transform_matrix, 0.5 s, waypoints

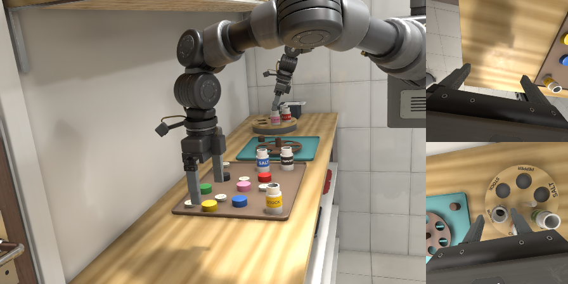R 627 -563 127, 34 6 -94, 18 -98 0, 58. L 480 540 181, 0 0 -100, 0 -100 0, 110. Base. Camera 121 1273 504, 40 -88 -27, -92 -39 -10
right matrix: 0.924 0.175 0.339 0.627 0.164 -0.984 0.062 -0.563 0.345 -0.002 -0.939 0.127; gripper: 0.058
left matrix: 1.000 0.000 -0.001 0.480 0.000 -1.000 0.000 0.540 -0.001 0.000 -1.000 0.181; gripper: 0.110
base: 0.000 0.000 0.000

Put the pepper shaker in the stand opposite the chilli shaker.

right matrix: 0.906 0.271 0.326 0.594 0.253 -0.963 0.097 -0.468 0.340 -0.006 -0.940 0.142
left matrix: 1.000 0.000 0.000 0.480 0.000 -1.000 0.000 0.540 0.000 0.000 -1.000 0.181
